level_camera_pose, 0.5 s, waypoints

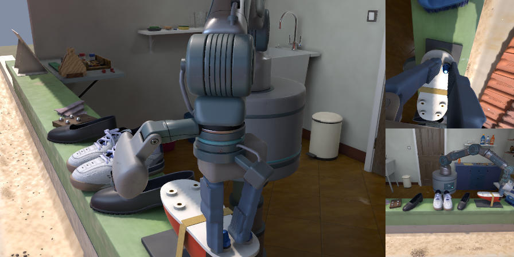R 34 327 463, 0 100 1, -94 1 -35, 19. Base. Camera 470, 0 33 95, 100 1 0
R508582366500600501406501465019 B500500500

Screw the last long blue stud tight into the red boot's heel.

R509578364500600501450501413019
